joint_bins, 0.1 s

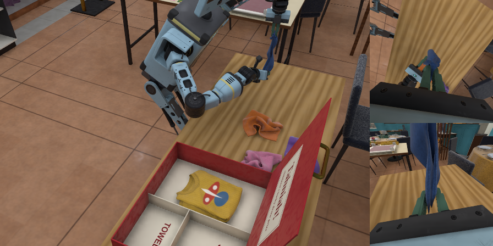R joints 94 50 -66 119 90 -35 154, 503 -47 995, 29 88 -39, 95 -22 21, 22. L joints 162 3 -106 61 -46 101 158, 502 2 1201, 0 0 -100, 98 20 0, 6. Torso joints 382. Base. Camera 785 -1650 2056, -32 67 -67, 90 43 0

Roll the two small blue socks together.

128 128 128 128 127 128 129 50 128 128 128 128 128 128 128 12 128 128 128 128
